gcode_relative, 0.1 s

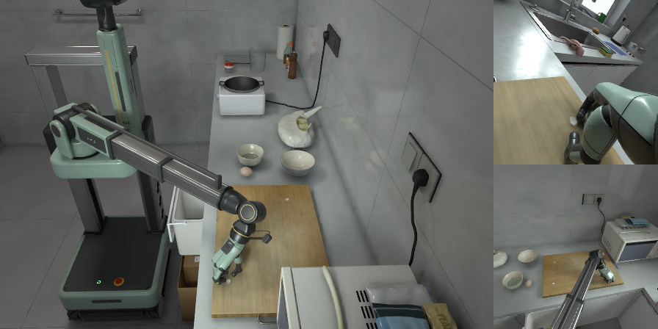R 640 608 19, 8 3 -100, 58 -81 2, 11, tips 17 28 107, 17 66 108, 6 43 74, -10 41 66. Camera 1381 634 1003, -81 3 -59, 3 100 1

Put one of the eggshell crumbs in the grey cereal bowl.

G91 G1 X0.1 Y2.1 Z0.0 A0.0 B0.0 C1.2 S11.3
